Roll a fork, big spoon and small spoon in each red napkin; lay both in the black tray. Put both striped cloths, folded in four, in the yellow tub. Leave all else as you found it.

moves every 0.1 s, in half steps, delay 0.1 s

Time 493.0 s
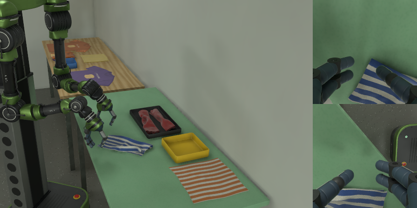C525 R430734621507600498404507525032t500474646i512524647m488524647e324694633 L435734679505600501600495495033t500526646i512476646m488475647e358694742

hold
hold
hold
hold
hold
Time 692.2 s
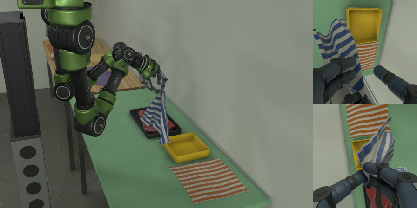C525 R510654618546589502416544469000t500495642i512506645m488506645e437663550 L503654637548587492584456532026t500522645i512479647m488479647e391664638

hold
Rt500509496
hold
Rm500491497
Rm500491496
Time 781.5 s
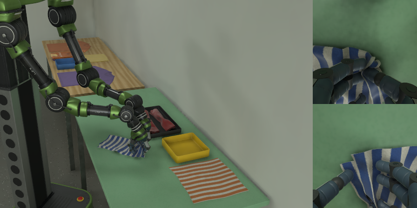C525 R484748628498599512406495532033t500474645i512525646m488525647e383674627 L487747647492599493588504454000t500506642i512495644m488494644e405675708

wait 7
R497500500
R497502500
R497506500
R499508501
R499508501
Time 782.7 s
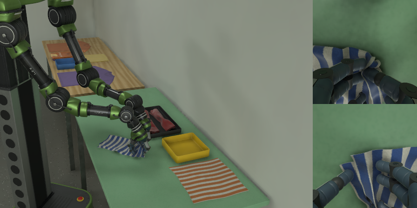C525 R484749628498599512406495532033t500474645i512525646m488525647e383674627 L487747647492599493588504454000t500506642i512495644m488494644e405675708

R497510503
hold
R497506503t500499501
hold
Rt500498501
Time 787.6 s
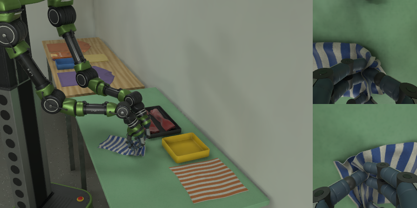C525 R479743630498599512405494531000t500493642i512506644m488506644e378677628 L486742648492599493588504454000t500506642i512495644m488494644e404675709

R496490501499500499500t500514493i500489495 L499492501
Rm500490495
hold
hold
R499498501
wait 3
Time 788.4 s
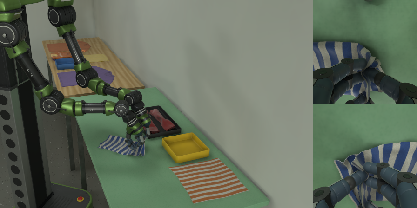C525 R479741630499599512405496531000t500494642i512506645m488505644e376678628 L486740648492599493588504454000t500506642i512495644m488494644e404676709

hold
hold
hold
hold
hold
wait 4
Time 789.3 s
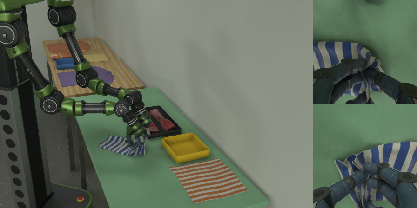C525 R479741630499599512405496531000t500494642i512506645m488505644e376677628 L486740648492599493588504454000t500506642i512495644m488494644e404676709

hold
hold
hold
hold
hold
hold
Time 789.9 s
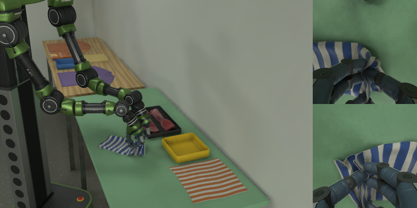C525 R479741630499599512405496531000t500494642i512506645m488505644e376677628 L486740648492599493588504454000t500506642i512495644m488494644e404676709

hold
hold
hold
hold
hold
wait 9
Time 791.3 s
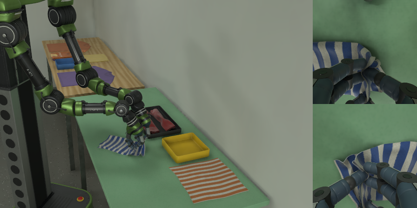C525 R479741630499599512405496531000t500494642i512506645m488505644e376677628 L486740648492599493588504454000t500506642i512495644m488494644e404676709

hold
hold
hold
hold
hold
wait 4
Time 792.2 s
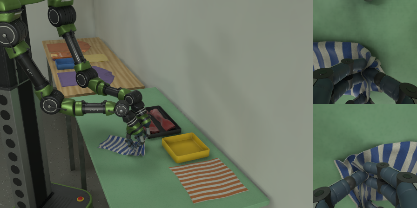C525 R479741630499599512405496531000t500494642i512506645m488505644e376677628 L486740648492599493588504454000t500506642i512495644m488494644e404676709

hold
hold
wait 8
R493484504 L493486501
R487470506500502497500 L487472504500498497500
R478456511498502494500 L478460506499498496500
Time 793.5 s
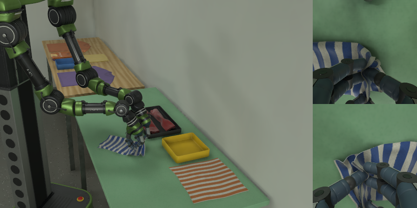C525 R479741630499599512405496531000t500494642i512506645m488505644e376678628 L486740648492599493588504454000t500506642i512495644m488494644e404676709

R469450514498502491500 L470454511498498494500
R461446519496502490500 L461452516495498491500
R451448520495502486500 L451450520494498487500
R438450526494504481500 L438452526493496483500
R427458530493504477500 L426456531490496480500
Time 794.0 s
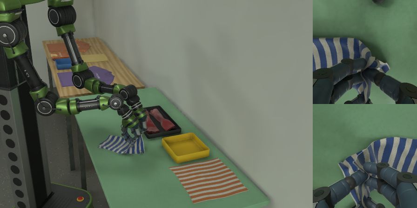C525 R473732633505599510405502533000t500494642i512506645m488505644e367681629 L481732650497600491589498455000t500506642i512495644m488494644e396680713

R422470532491502475500 L422470532489496478500
R422484532491500475500 L422484532487498477500
R427496530493500480500 L427498530490498480500
R435506526494500481500 L435506529491498481500
R443512524494500484500 L442512525494498484500
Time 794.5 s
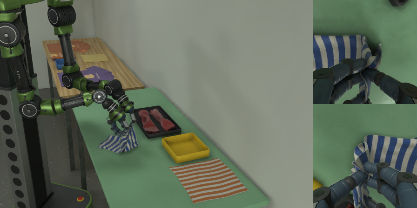C525 R459726639521598504408518533000t500494642i512506645m488505644e347685629 L467726656512598483589482457000t500506642i512494644m488494644e377685726

R451514520495500486500 L451514520494498487500
R465512515496500490500 L465510515496498490500
hold
hold
hold
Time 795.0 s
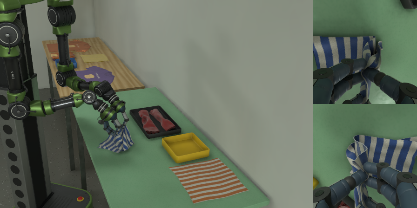C525 R451728642530596501410528533000t500494642i512506645m488505644e335686627 L458728660521596480587473460000t500506642i512494644m488494644e367686735

hold
hold
hold
hold
hold
hold
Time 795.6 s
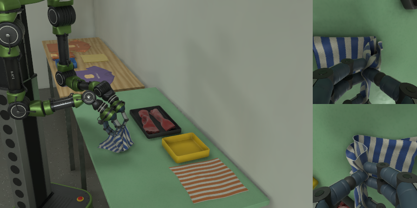C525 R451729643530596501410528533000t500494642i512506645m488505644e335686627 L458728660521596480587472460000t500506642i512494644m488494644e366686735

hold
hold
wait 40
R487506504499500496500 L487508504497500497500
R475514509498500491500 L477516507496500493500
R464524514495502488500 L462526512495500488500
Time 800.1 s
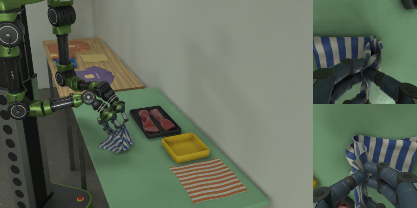C525 R450729643530595501410528533000t500494642i512506645m488505644e335686626 L458729660521595479587472460000t500506642i512494644m488494644e366686735

R457532517495502486500 L455534516492500485500
R452542519494502484500 L452542519491500484500
R454550517495502483500 L454550517493498483500
R458552516495502483500 L458554516493498483500
R462552512495502483500 L462554512494498484500
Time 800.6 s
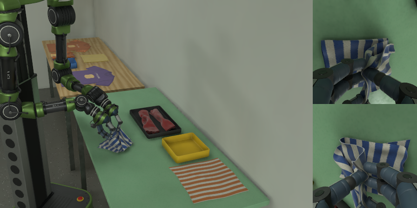C525 R442736646540592496414538533000t500494642i512506645m488505644e326685623 L450737663531592475584461462000t500506642i512494644m488494644e358685744

R470548511495500486500 L467548511494500487500
R475544509495500488500 L474542507494500490500
R484528506 L481530506496502493500
R490516504
hold
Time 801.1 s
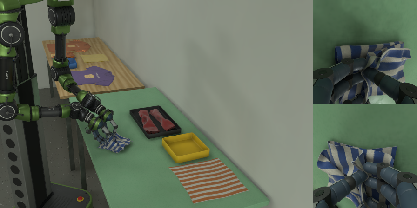C525 R438745647547588493417547532000t500494642i512506645m488505644e322684619 L445745665538588472581453464000t500506642i512494644m488494644e354683749

hold
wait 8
R501498499m500490496 L501498499
R503496497t500508497i500494497m500495498 L503496497t500492497i500505498m500506498
R507494496t500497501i500503500m500504501 L507494496500498500500t500503501i500496501m500496501
R510492496t500490503i500508502m500509502 L509492495t500510503i500491502m500491502
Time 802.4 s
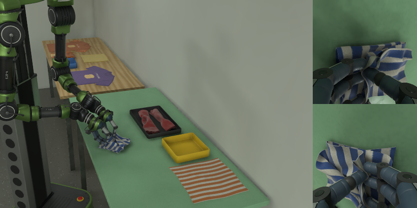C525 R438745647547588493417547532000t500494642i512507645m488505644e322684619 L445745664538588472580453464000t500506642i512494644m488494644e354683750

R510492496t500482503i500515502m500517502 L512492495t500518503i500484502m500483502
R512492495t500490503i500508502m500509502 L512492495t500509503i500492502m500492502
R512492495t500489501i500511501m500511501 L512492495t500511501i500489501m500489501
R512492495t500492500i500509500m500509500 L510492496t500508500i500491500m500491500
L507494496
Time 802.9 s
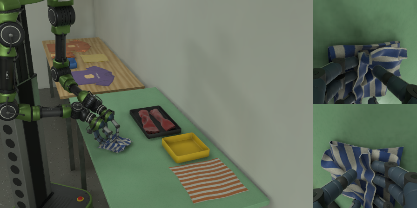C525 R440744646547588493417547532024t500479646i512519647m488520647e323684620 L447744663539588472581453464023t500521646i512481647m488480647e355684748

hold
hold
hold
R499498501 L499498501
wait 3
R493498504 L491498502
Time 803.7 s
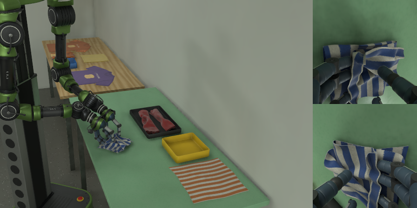C525 R441743646547588493417547532038t500472645i512527647m488527647e323684621 L448743663539588472581453464038t500528645i512473646m488473647e356684747

R486498505 L486498505
R478498509 L477498510
R471498510 L471498512
R468498512 L467496514
R467498514 L467496514
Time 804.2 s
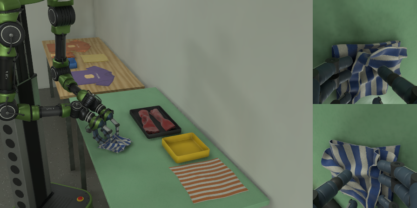C525 R438743647547588493418547532038t500472645i512527647m488527647e322684620 L445743664539588472581453464038t500528645i512473646m488473647e355683749

R469498514 L471496512
R475498511 L474498510
R481498506
hold
hold
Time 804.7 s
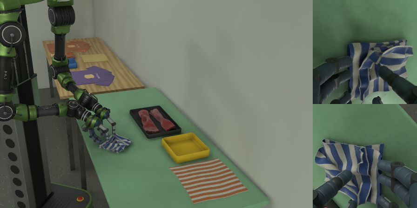C525 R433743650547588493418547532038t500472645i512527647m488527647e319683617 L440743666539588472581453464038t500528645i512473646m488473647e352682754

R499500501
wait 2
L506498500502500506500
L511498501505500512500
L518496500507500520500
L523494498511500525500
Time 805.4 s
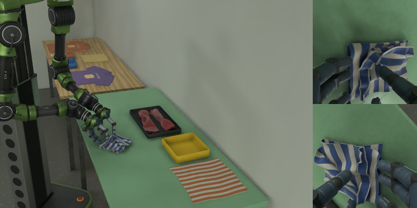C525 R433743650547588493417547532038t500472645i512527647m488527647e319683617 L441743667537589473582455464038t500528645i512473646m488473647e352682753

L523494496511500525500
L520494495510502523500
hold
hold
hold
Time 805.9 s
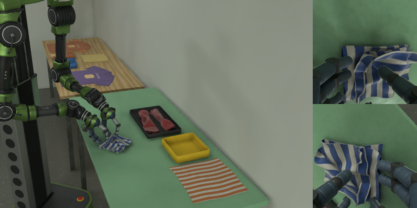C525 R433743650547588493417547532038t500472645i512527647m488527647e319683617 L445742666523595479587471461038t500528645i512473646m488473647e356684745

L499498501
hold
hold
L500502503t500498500i500501500m500502500
L501506504t500493498i500505499m500506499
L502508506501498501500t500495500i500505500m500505500
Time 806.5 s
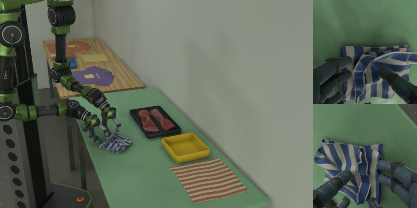C525 R433743650547588493417547532038t500472645i512527647m488527647e319683617 L445742666521595479588472461036t500527645i512474646m488474647e357684745

L504508507i500504500m500504500
Lt500495499i500504499m500505499
Lt500499500i500501500m500501500
Lt500495499i500504499m500504499
Lt500502501i500500501m500499501
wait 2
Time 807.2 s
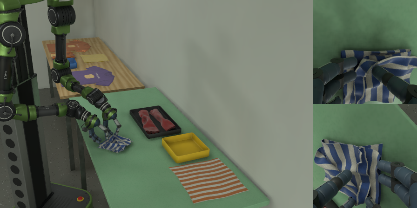C525 R433743650547588493417547532038t500472645i512527647m488527647e319683617 L446744667521596480588473461023t500520645i512480646m488480646e357684744

Lt500496500i500504500m500505500
Li500505500
Lt500495500i500505500m500506500
Lt500496500i500505500m500505500
Lt500496500i500505500m500505500
Lt500496500i500505500m500506500
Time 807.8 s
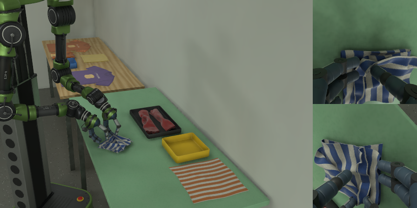C525 R433743650547588493417547532038t500472645i512527647m488527647e319683617 L446744667521596480588473462014t500516645i512485647m488486647e357684744

Lt500496500i500505500m500506500
Lt500496500i500505500m500506500
Lt500496500i500505500m500506500
Lt500496501i500505500m500506500
Lt500496501i500505500m500506500
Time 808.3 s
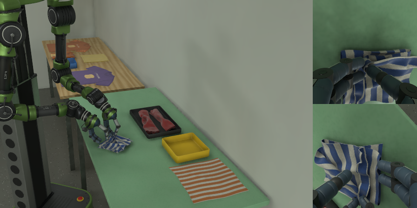C525 R433743650547588493417547532038t500472645i512527647m488527647e319683617 L446744667521596480588473462000t500510645i512492647m488494647e357684744

Lt500494500i500506500
Lt500493499i500506499
Lt500494498i500504498m500504498
Lt500489495i500509496m500508496
Lt500485492i500513494m500511494
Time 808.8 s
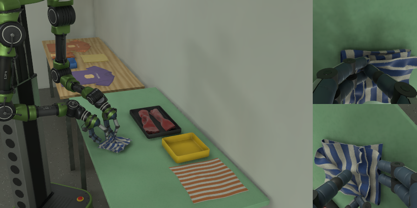C525 R433743650547588493417547532038t500472645i512527647m488527647e319683617 L446744667521596480588473462000t500507647i512494648m488498647e357684744

Lt500484492m500511494
Li500513494
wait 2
L497494503
L494488505499502499500
L491482508498502494500
L488480511496502493500
L485482513496500490500
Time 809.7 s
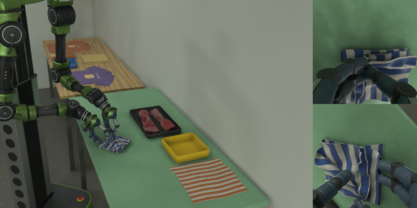C525 R433743650547588493417547532038t500472645i512527647m488527647e319683617 L445742668521595479588472461000t500506646i512495648m488500646e356684745

L484486515495500488500
L483494517494500484500
L482498516493500483500
L482502516493500483500
L482504513494500484500
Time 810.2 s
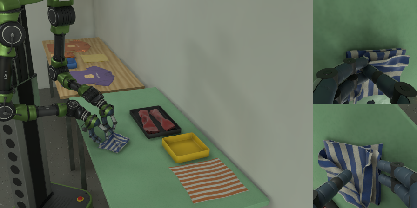C525 R433743650547588493417547532038t500472645i512527647m488527647e319683617 L443740671530593476585463462000t500505646i512495648m488500646e351682751

L487504509
L491502505498500494500
hold
hold
hold
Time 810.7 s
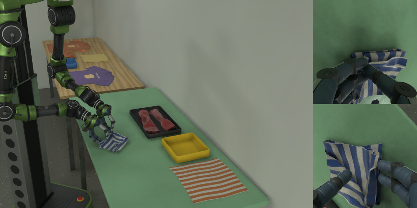C525 R433743650547588493417547532038t500472645i512527647m488527647e319683617 L441741672536590473582456463000t500505646i512495648m488500646e348681755

hold
R500482500502498506500
R503466497505498512500
R504454496506496519500
R507452493507494523500
R519458494508490527500
